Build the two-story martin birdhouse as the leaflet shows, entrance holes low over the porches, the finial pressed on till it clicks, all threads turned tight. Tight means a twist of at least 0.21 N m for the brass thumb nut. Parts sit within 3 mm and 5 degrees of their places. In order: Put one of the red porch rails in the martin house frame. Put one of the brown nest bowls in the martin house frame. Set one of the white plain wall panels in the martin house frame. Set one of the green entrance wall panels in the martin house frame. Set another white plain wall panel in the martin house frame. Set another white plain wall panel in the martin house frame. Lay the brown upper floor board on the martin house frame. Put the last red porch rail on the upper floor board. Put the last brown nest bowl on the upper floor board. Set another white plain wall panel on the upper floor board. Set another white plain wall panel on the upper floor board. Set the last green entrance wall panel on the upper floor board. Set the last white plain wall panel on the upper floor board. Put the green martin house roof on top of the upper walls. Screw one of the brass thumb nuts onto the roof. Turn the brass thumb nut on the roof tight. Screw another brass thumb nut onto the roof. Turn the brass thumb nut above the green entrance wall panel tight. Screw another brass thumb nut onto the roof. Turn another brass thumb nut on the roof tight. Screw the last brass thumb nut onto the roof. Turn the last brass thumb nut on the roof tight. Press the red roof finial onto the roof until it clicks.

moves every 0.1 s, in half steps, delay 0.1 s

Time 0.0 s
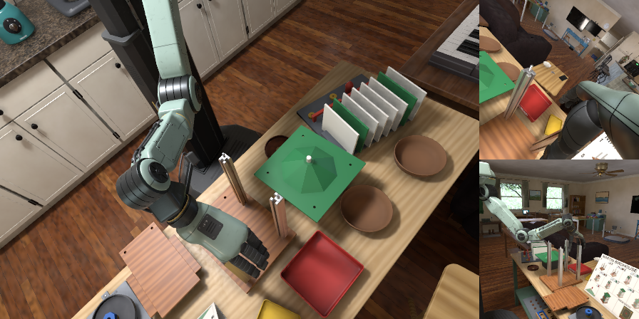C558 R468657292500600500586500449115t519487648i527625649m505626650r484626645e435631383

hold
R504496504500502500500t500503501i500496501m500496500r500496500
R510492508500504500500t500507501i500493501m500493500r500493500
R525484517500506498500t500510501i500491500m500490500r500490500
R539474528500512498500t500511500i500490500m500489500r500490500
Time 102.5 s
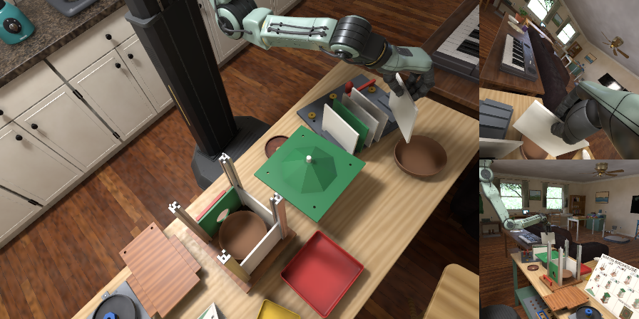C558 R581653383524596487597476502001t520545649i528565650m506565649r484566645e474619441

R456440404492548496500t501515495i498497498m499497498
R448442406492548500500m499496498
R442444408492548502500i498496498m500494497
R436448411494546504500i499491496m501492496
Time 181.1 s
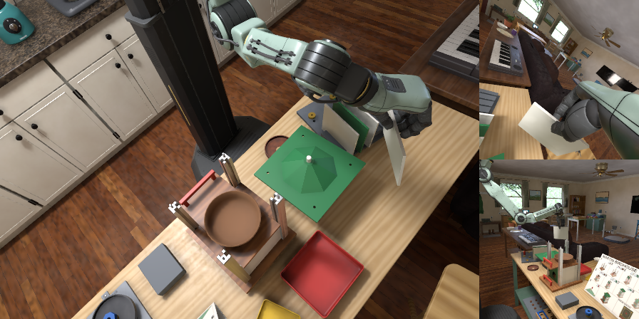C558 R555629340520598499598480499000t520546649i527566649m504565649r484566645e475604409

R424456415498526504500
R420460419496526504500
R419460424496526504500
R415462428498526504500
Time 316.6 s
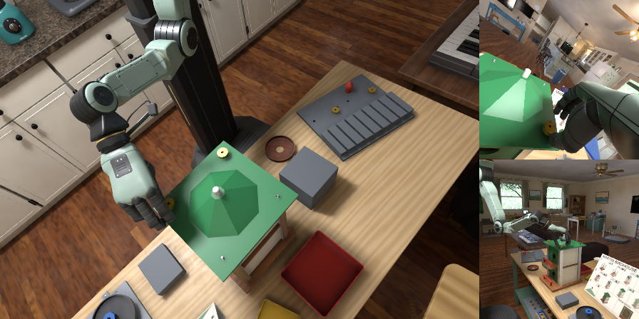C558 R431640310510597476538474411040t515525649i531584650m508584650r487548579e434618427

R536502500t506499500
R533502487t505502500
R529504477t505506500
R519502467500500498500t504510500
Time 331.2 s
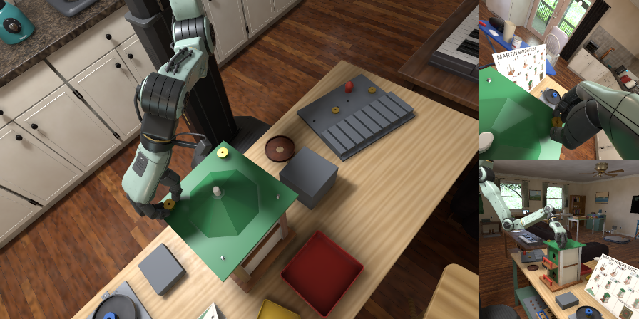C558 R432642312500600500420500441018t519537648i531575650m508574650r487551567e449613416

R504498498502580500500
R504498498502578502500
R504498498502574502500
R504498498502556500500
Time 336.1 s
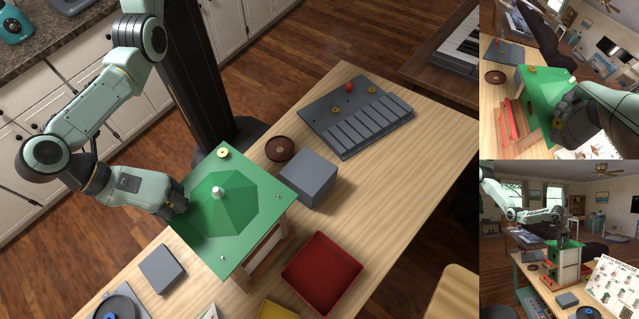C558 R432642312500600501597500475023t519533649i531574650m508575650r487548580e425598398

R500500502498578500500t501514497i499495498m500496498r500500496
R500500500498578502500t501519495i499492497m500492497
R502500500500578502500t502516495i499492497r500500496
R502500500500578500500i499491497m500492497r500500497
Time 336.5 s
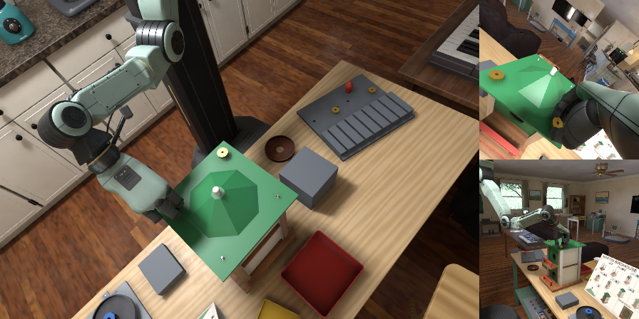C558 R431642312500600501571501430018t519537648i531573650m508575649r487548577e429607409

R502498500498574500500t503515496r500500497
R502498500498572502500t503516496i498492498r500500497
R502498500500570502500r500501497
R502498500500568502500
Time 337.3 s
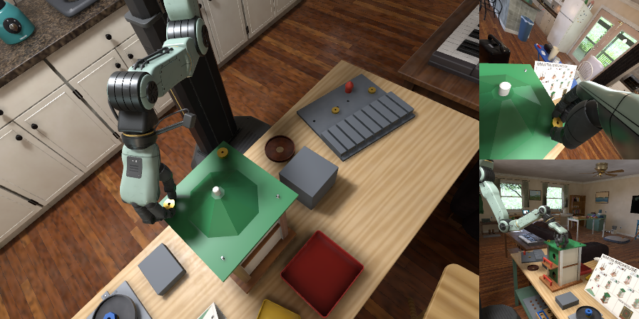C558 R432642312501600500469500405018t519537648i531573650m508575649r487550569e443616422

R502498500502572502500
R502500500502574502500
R504500500502576502500r500501499
R504498500502580502500
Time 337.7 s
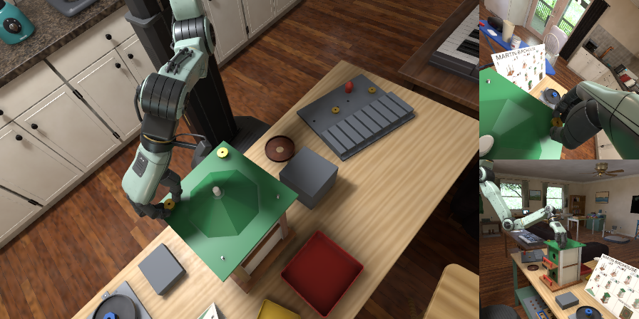C558 R432642312500600499419500442017t520538648i531573650m508574649r487551567e450612414

R504498500502580500500
R504500500502576500500
R504498502504564502500
R504498502504544500500
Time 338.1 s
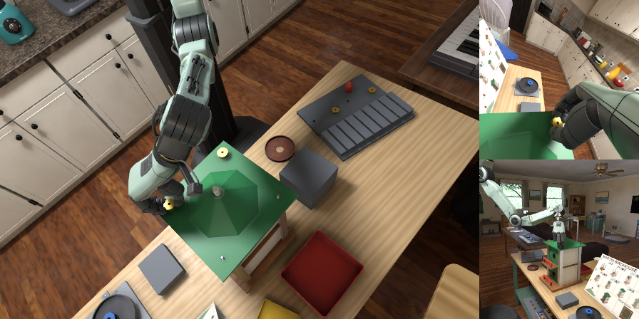C558 R432642312500600499400500496017t520538648i531573650m508574649r487551567e453602400

R504498500502524500500
R502498502502510500500
hold
hold
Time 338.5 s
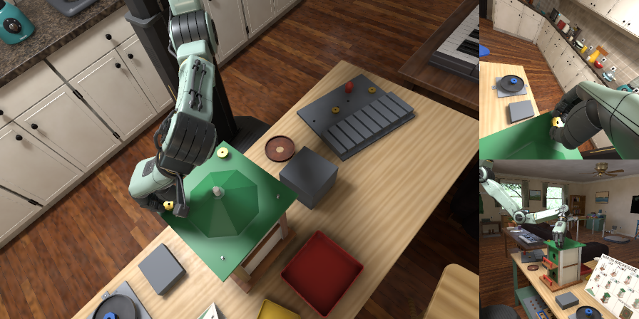C558 R432642312499600499401499513017t520538648i531574650m507574649r487551567e454599397

R504498502502496498500t501513497m500494498
R504498502502494498500t501506499i499496499m500497499
R502498502502488500500t500499500i500499500m500499500
R504500500502478500500i500501500m500501500
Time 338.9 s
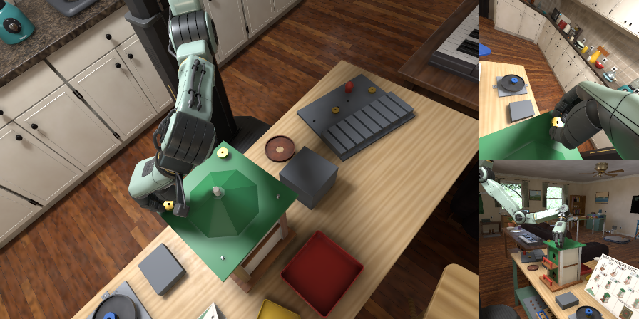C558 R432642312500600500401500511018t521538648i531574650m508574649r487551567e454600398

R504500500500454500500
R502500502500434500500t500499499i500501499m500501499
R500500502500424500500t500498500i500501499m500501499
R500500500500420500500t500496500i500503499m500503499
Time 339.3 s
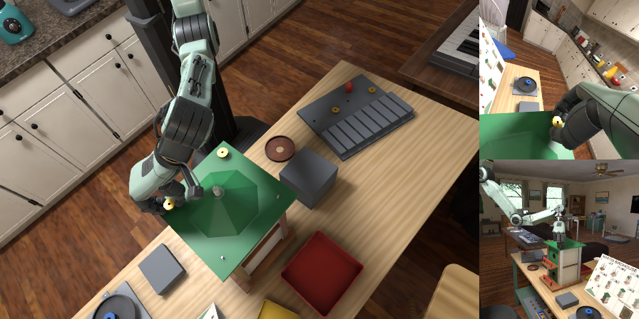C558 R432642312500600500404500472022t521536648i531577650m507577649r487551567e451609409

R500500500500420500500
R500502500500424500500t500499500i500501500m500502500
R500502502500426498500t499499501i499502501r500498505
R498502502500428498500m501501501r500498506
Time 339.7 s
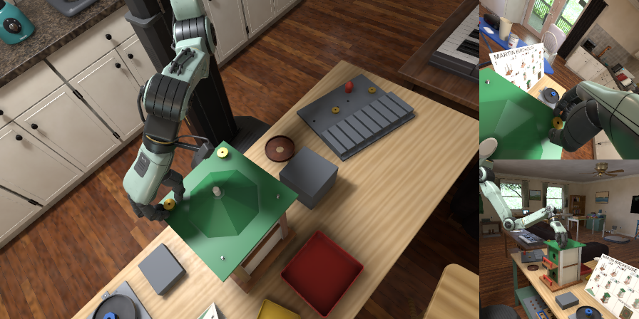C558 R432642312499600501437500423027t521533648i531579650m507580649r487551567e446615419

R498500500498430498500r500499506
R498500500498430498500r500499507
R498500500500428498500r500499506
R500502500500428498500t500499500r500499505
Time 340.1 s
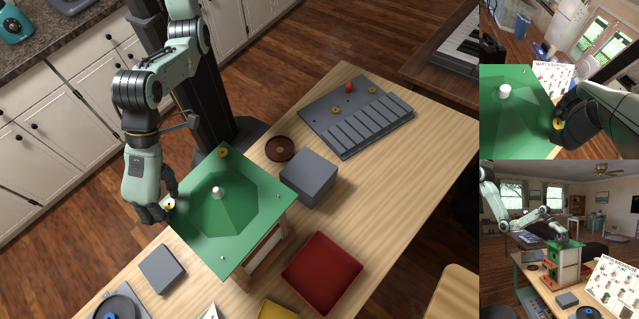C558 R432642312499600500486500401030t520532649i530581650m508581650r487549576e440616422

R498502500500428498500
R498502500502428498500
R498502500502426498500
R498500500502424498500
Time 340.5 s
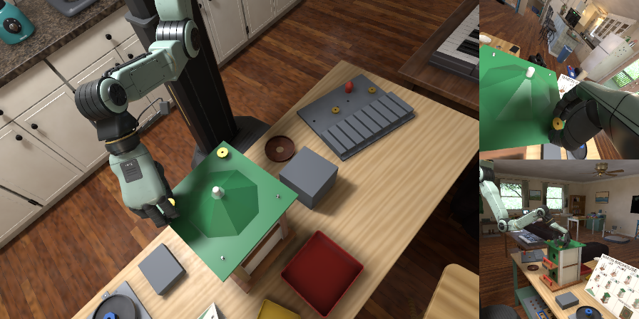C558 R432642312499600500540500408030t520531649i530581650m508581650r487548579e433612416

R498500502502428498500
R500500502502446498500
R500500500502466498500
R500498502502484500500
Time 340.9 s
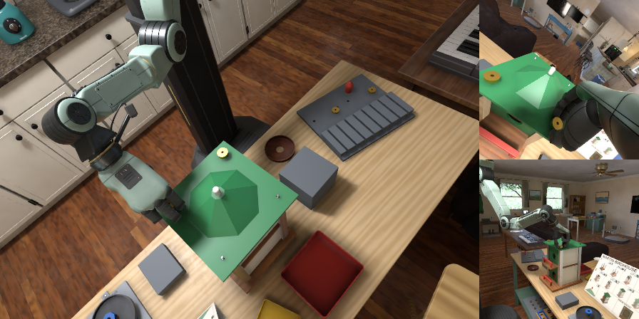C558 R432642312500600500577500436030t520531649i530581650m508581650r487548579e429606407

R500498502
hold
hold
R498500500500500498500t500504500i500495499m500497500
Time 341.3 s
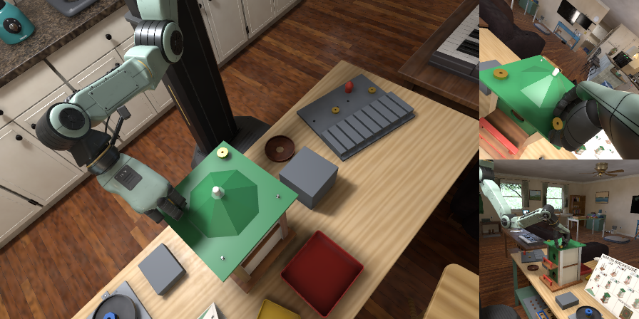C558 R432642312499600500580501440031t520531649i530581650m508581650r487548579e428605406

Rt500508500i500493500m500493500
R498500500500502498500t500510500m500491500
R500500500500508500500t500505500i500495500m500495500
R500500502500518500500t500502499i500498499m500499499
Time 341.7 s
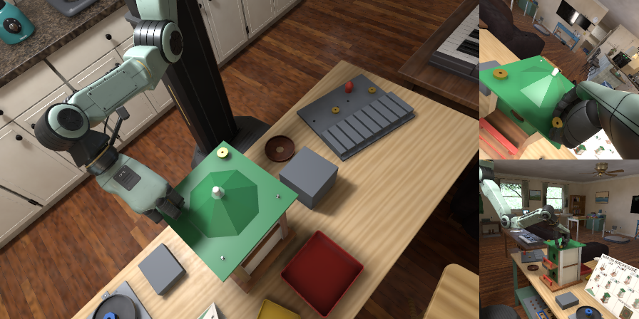C558 R431642312501600500579499438020t520536650i531575651m508575651r487548579e428606407

R500500502500528500500t501515495i499492497m499493496r500500499
R500500500500540500500t503529489i498486495m499486494r500500496
R500498500500550500500t504532487i497484494m499485493
R502498500500556500500t504528490i498486495m500488495r500500496
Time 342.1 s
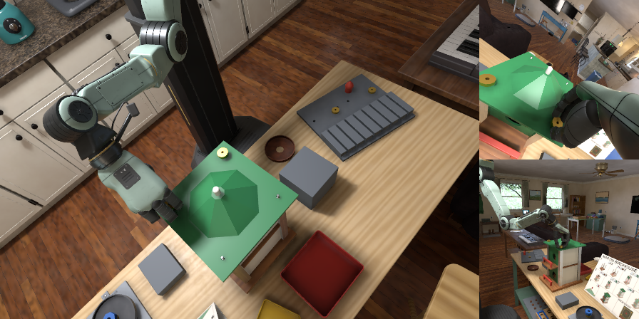C558 R431642312501600501561500421017t519538648i531574650m508574649r487548577e431611413

R502498500500558502500t504530488i497484494m499486494r500500497
R500498500500560502500t505534486i497483494m499484493r500500497
R500498500500560502500t505535485i496482494r500501497
R500498500500558500500i497482493r500501497
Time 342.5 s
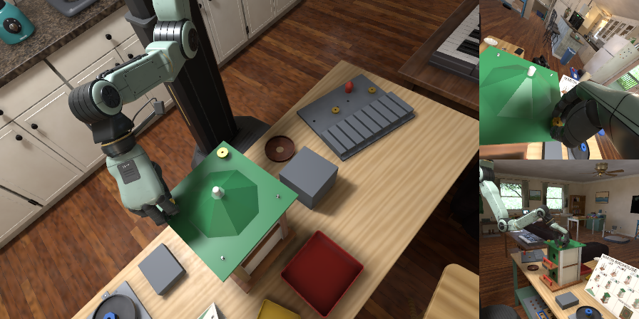C558 R431642313501600501526500403016t519539648i531574650m507574649r487548573e436614419

R500498500500556500500i497481493r500501497
R500496500500554502500r500501497
R500496500500546502500
R500496500500528502500t506532487i496483494m500486494r500501498
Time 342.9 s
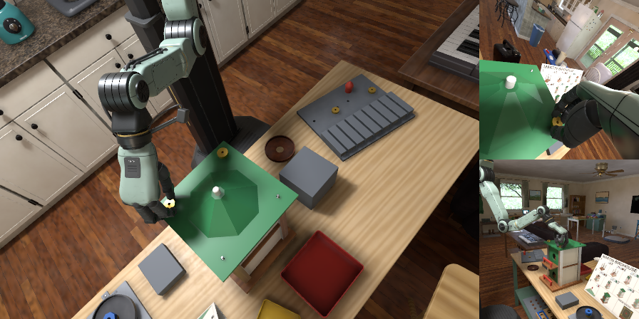C558 R432642313501600500478500402015t518539648i532573650m507573649r487550569e442617422

Rt507533486i496483493m500485493r500502499
Rt507535485i495482493m500484493
hold
Rt505527490i497486495m500488495
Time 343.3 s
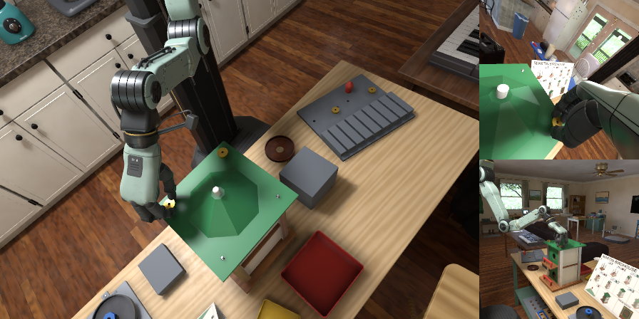C558 R432642313500600500471500404015t518539648i531573650m507573649r487552567e442617422

Rt502510497i500495498m500496498
Rt500499500i501500500m500501500
hold
R500498500i500501500m500501500
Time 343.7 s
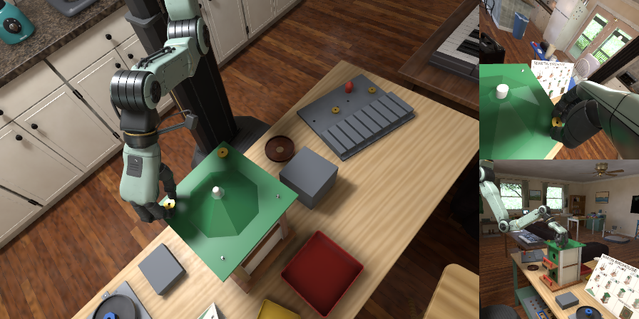C558 R431642312500600500471500404019t519536649i533575650m508575650r487552568e442617422

Rt500500499
Rt500498500i500503500m500503500
Rt500494500i499506500m500507500r500498503
Ri499506500r500497507
Rt501497500i499503500m500503500r500497508
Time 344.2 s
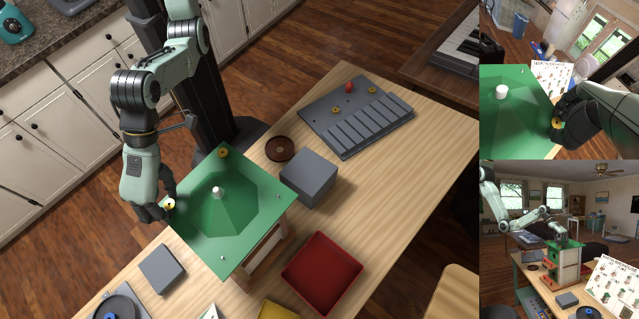C558 R431641312500600500471500404028t518533649i532579650m508580650r487551569e442616422

Rt501500500i499500500r500499507
Rr500500505
Rm501499500
Rr500500502
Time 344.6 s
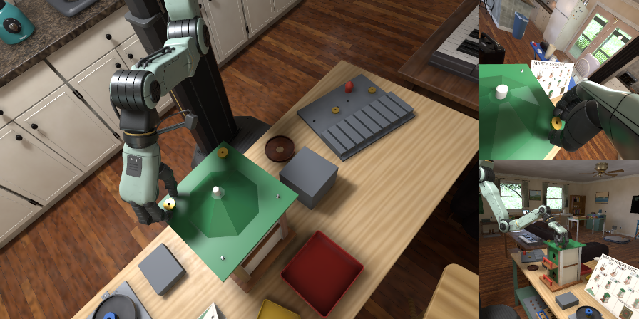C558 R431642312500600500471500404030t519531649i531580650m508581650r487549579e442616422

hold
R500500500500498500500
R500500500500488500500
R500500500500476500500
R498500500500456500500
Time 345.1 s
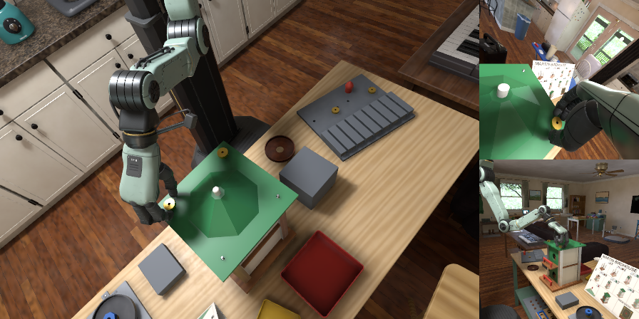C558 R432642312500600500477500403030t519531649i531580650m509581650r487549579e441616422

R498500500500438500500
R500500498500430498500
R500500498500428498500
R500500500500428498500
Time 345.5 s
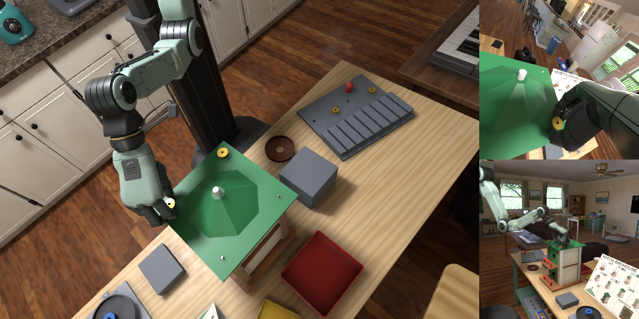C558 R432642312500600501523501403030t519531649i531580650m509581650r487549579e435614418

R500500500500426498500
R498500500500424498500
R498498500500440498500
R500498500500460498500
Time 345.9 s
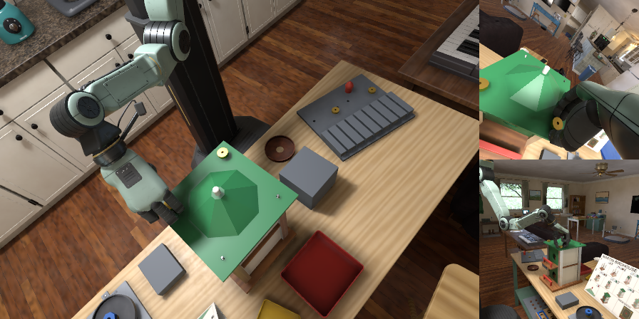C558 R431642312500600500571500430030t519531649i531580650m509581650r487549579e429607409

R500498500500480498500
R500498500500494500500
hold
hold
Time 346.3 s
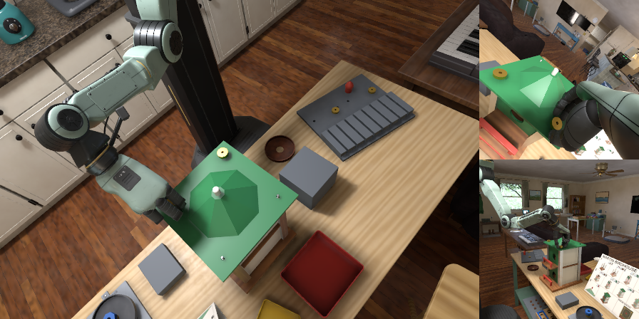C558 R431642312500600500580500440030t519531649i531580650m509581650r487549579e428605406

hold
Rt500502500i500497500m500498500
Rt500506500i500493500m500494500
R500500502500502500500t500509500i500495500m500491500
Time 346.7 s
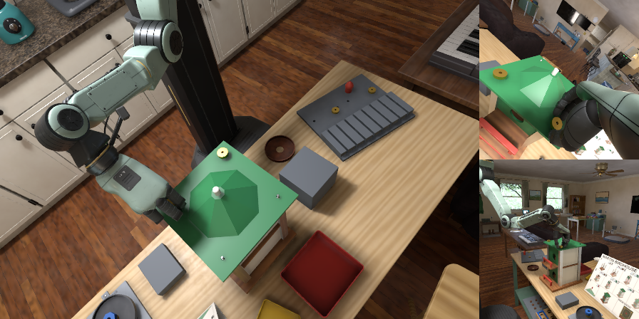C558 R431642312500600500580500440028t519532649i531579650m509580650r487549579e428605406

R500500502500504500500t500506500i500494500m500495500
R500500500500512500500t500501500i500499500m499500500
R500500500500520500500t502513496i499492498m499494497r500500499
R500500500500528500500t503527490i497486495m499487494r500500496
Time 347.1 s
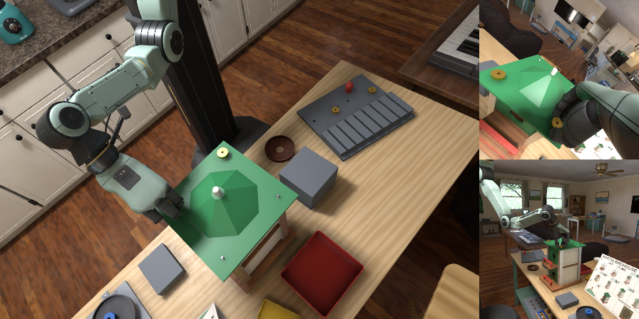C558 R431642312500600500577500436021t519535649i531575651m508576650r487549579e428606407

R500500500500534500500t504532488i497485494m499484493
R500498500500538500500t504524491i498488495m499487494r500500496
R500498498500540500500t505525491i498488496m499486494r500500497
R500498498500542502500r500500497
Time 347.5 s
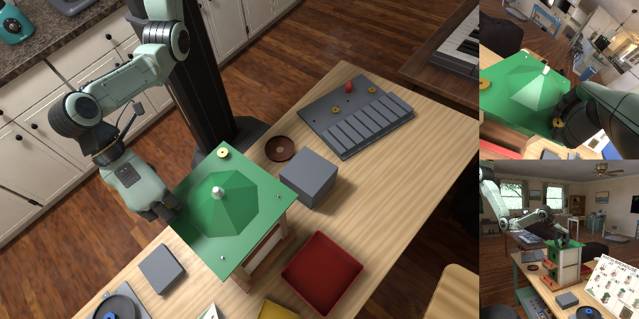C558 R431642313501600501559500419016t517538648i531573649m507575649r487549575e431610413

R500498498500542502500t507527490i497487495r500501497
R500498498498540500500t508530488i497485494m500485493r500501497
R498498498498540500500t509534486i496484494m500484493r500501497
R498498498500538502500r500501497
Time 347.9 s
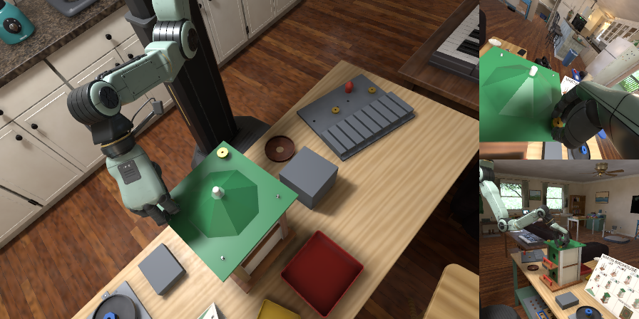C558 R432642313501600500527500404015t516539648i532571649m507574649r487550571e436615420

R498498498500532502500t510533486m500483492
R496498498500520502500r500501498
hold
hold
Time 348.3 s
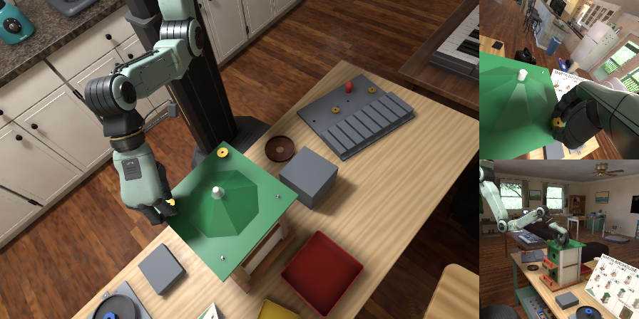C558 R432642312500600500509500400015t515539648i531572649m508574649r487551568e438616421

R496498498500500500500t509526491i497488496m499487495
Rt503509498i499496499m500495499
Rt500499500i500501500m500501500
hold
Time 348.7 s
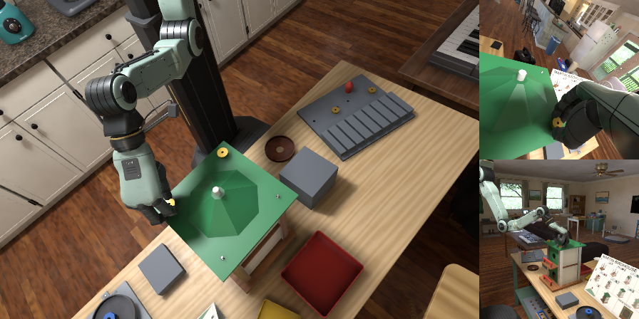C558 R432642312501600500509500400017t514538648i532572650m508575650r487551567e438616421

Rm500501499
Rt500500499i499500500
Rt500499499i499502499m500503500
Rt502495500i499506500m500505501r500499504
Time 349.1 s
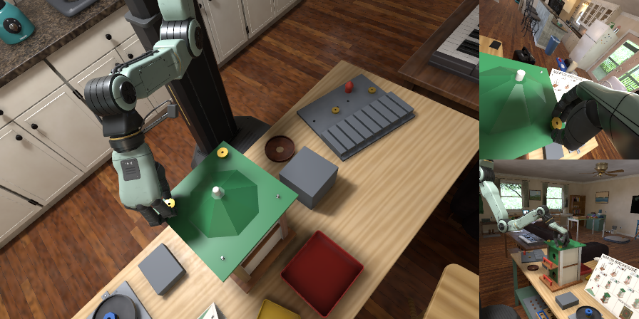C558 R431642312500600500508500400022t514535647i531575650m508577649r487551567e438616421

Rt504495501i499506500r500498507
Rt504497501i499505500r500497508
Ri500501500r500499507
Rr500500505
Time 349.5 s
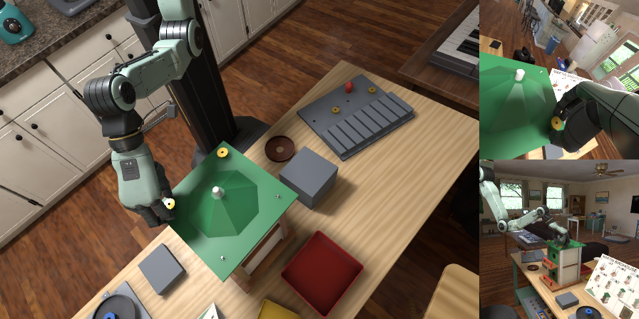C558 R431642312500600500508500400031t518531648i530581650m508581650r487548576e438616421

hold
Rr500500502
Rt501500500
R500500500500498500500
R502500500500490500500
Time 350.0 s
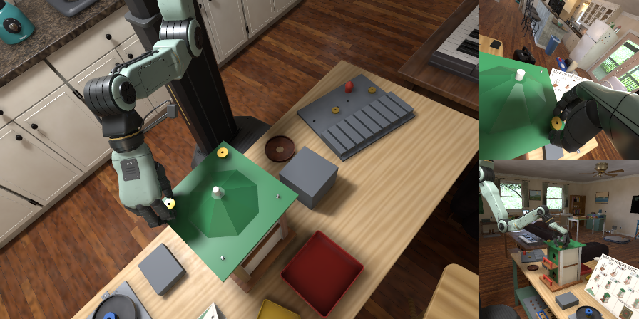C558 R431642312500600500509500400031t519531648i531581650m508581650r487549579e438615421

R502500500500476500500
R502500502500458500500
R500500502500446500500
R500500500500452500500
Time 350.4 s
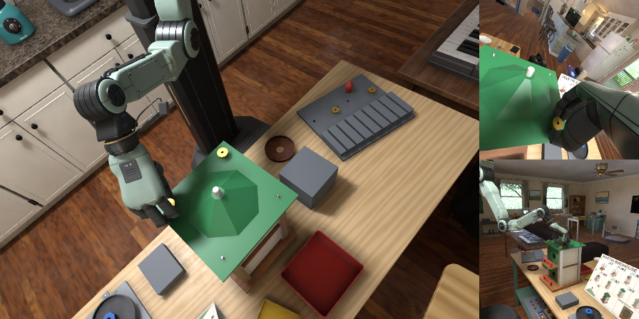C558 R432642312500600500537500407031t519531648i531581650m508581650r487549580e435613417

R500500500500468498500
R500498500500484498500
hold
hold
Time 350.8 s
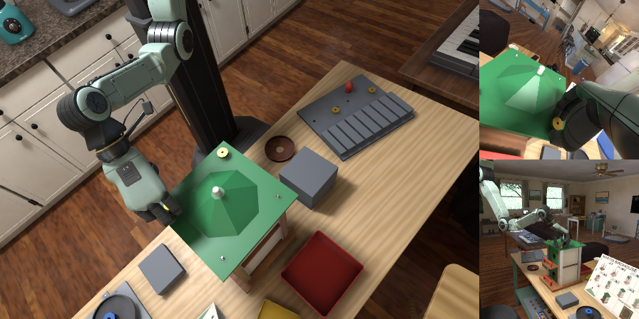C558 R432642312500600500551500414031t519531648i531581650m508581650r487549580e432612415

R500500500500500500500
hold
hold
Rt500501500i500499500m500498500
R498500500t500504500i500495500m500495500
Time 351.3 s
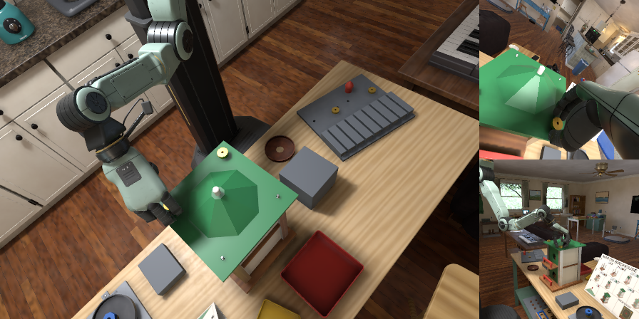C558 R432642312500600500551500414031t519531648i531581650m508581650r487549580e432612415

R498500500500502500500t500508500i500492500m500491500
R500500500500506500500t500510500m500495500
R500500500500512500500t500499500i500495500m500499500
R500500500500518500500t501506498i499497499m500495498
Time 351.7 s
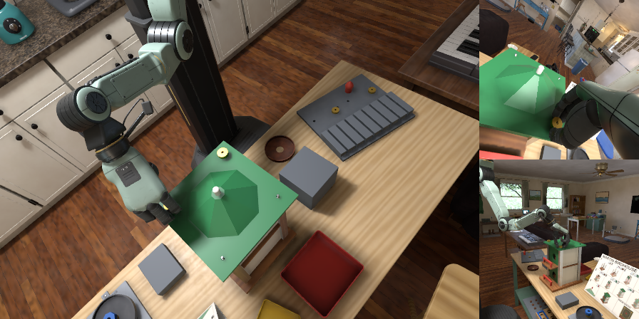C558 R431642312500600500548500412021t519535649i531574650m508576651r487549580e433612415

R500500500500528500500t502519494i498491497m499489495r500500497
R500500500500534500500t503527491i498488496m499485494r500500496
R500500500500538502500i498489496
R500500500500540502500t505526491i498489496r500500497
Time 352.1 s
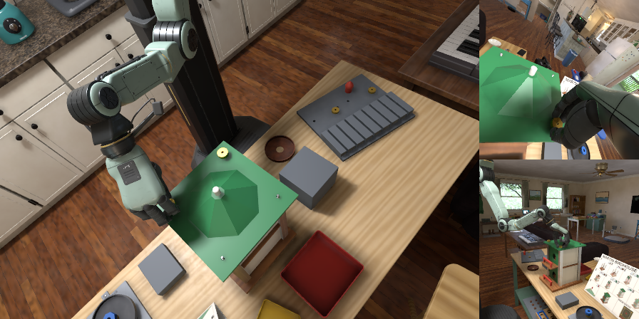C558 R431642312501600500528500404017t518537648i531572650m508573650r487549576e436614419

R500500500500542500500t506526491i497488496m499486494r500500497
R498500500500542500500t508528490m499485494r500500497
R498498500500542502500t510531488i497487495m499483492r500500497
R496498500500540502500t512535486i497485494m499481491r500501497
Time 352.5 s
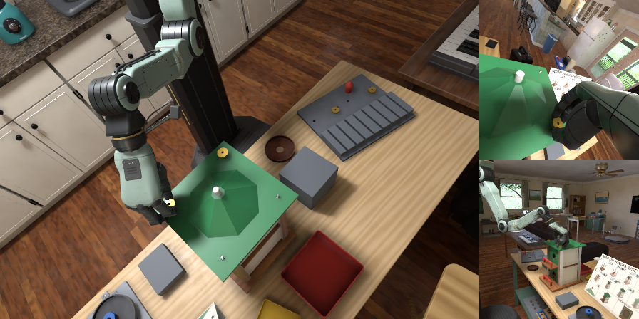C558 R432642312501600500501500400016t514538648i531571649m508574650r487549573e439616421

R496500500500536502500r500501497
R496498500500532500500r500501497
R496498500500522500500t514535486i496485494
Rr500501498
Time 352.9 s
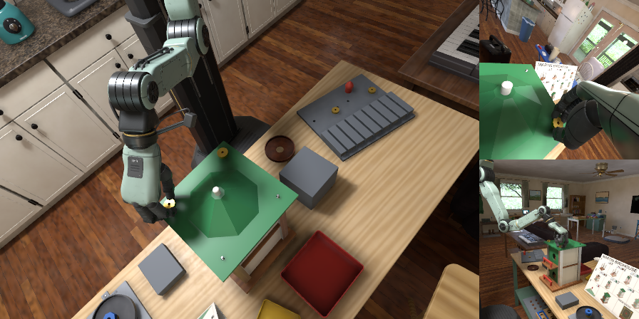C558 R432642312501600500474500403014t513539647i532571649m507574650r487550570e442617422

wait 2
Rt508518495i498492497m500490496
Rt500499500i500499500m500499500r500499501
Ri500501500m500501500
hold
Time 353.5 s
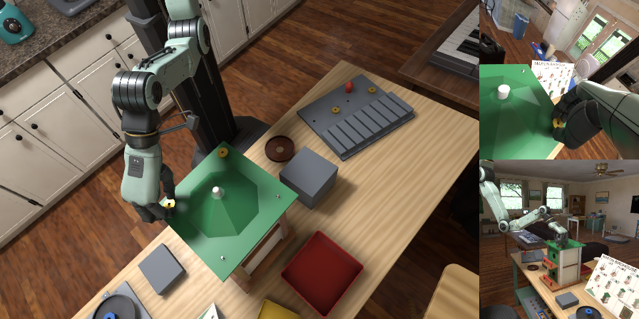C558 R432642312500600500471500404016t513538648i532571649m508574650r487550568e442617422

Rt501500500i499501500m500501500
hold
Rt501496500i499504500m500505500
Rt504495500i499507499m500505499r500499505
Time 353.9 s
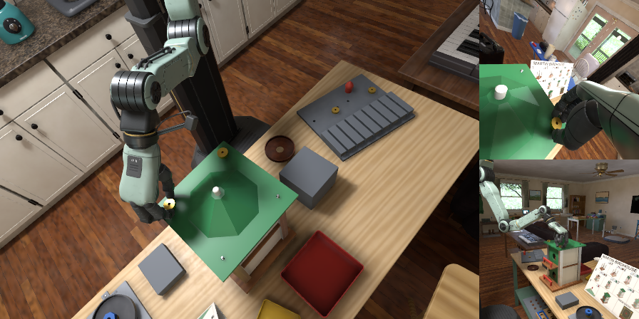C558 R431642312500600500470500405021t513535648i532574650m507576650r487550569e442616422

Rt505495500i499507499r500499507
Rt504498501i499504500r500499507
Rt503500501r500500506
Rr500500504
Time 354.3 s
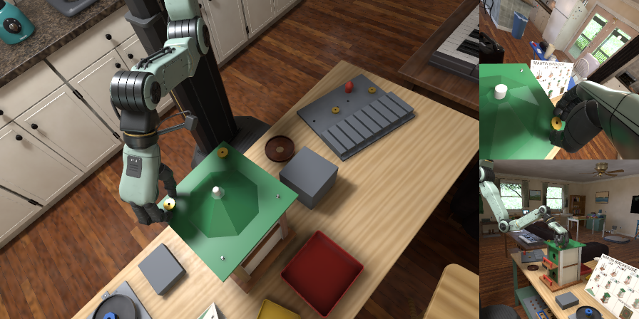C558 R431642312500600500470500405031t518530648i531581649m507580649r487548576e442616422

Rt501501500m501500500r500500503
hold
hold
R500488500t500496500i500503501m500504501
